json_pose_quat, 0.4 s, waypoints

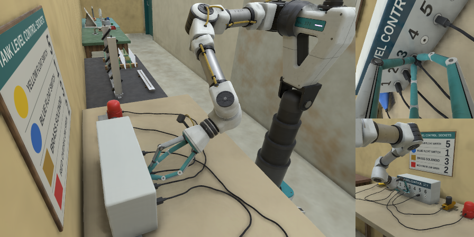R 693 135 59, 86 2 -52, -52 -1 -86, 9, tips 0 -6 197, 13 5 200, -13 5 200. Base. Camera 793 578 535, -32 -78 -53, -93 36 3
{"arm": {"position": [0.693, 0.135, 0.059], "rotation": [0.352, -0.622, 0.610, -0.343], "gripper": 0.009, "thumb": [0.000, -0.006, 0.197], "index": [0.013, 0.005, 0.200], "middle": [-0.013, 0.005, 0.200]}, "base": [0.000, 0.000, 0.000]}

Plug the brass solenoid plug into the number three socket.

{"arm": {"position": [0.679, 0.132, 0.093], "rotation": [0.349, -0.623, 0.612, -0.339], "gripper": 0.032, "thumb": [0.000, -0.022, 0.198], "index": [0.023, 0.012, 0.200], "middle": [-0.023, 0.013, 0.199]}}
